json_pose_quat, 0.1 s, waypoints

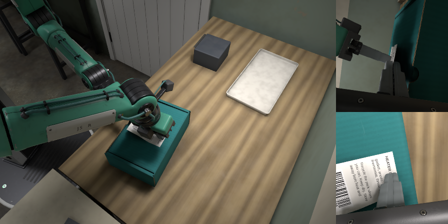R 704 9 875, 17 20 -97, 98 -15 14, 0. L 612 28 878, 88 -46 -16, -17 1 -99, 0. Base. Camera 856 -338 1502, -21 56 -81, 94 34 -1
{"right": {"position": [0.704, 0.009, 0.875], "rotation": [0.019, -0.748, -0.650, -0.130], "gripper": 0.000}, "left": {"position": [0.612, 0.028, 0.878], "rotation": [0.317, -0.416, 0.637, -0.566], "gripper": 0.000}, "base": [0.000, 0.000, 0.000]}

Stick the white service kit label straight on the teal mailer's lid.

{"right": {"position": [0.702, 0.007, 0.870], "rotation": [0.016, -0.748, -0.651, -0.129]}, "left": {"position": [0.611, 0.029, 0.879], "rotation": [0.314, -0.414, 0.638, -0.569], "gripper": 0.001}}
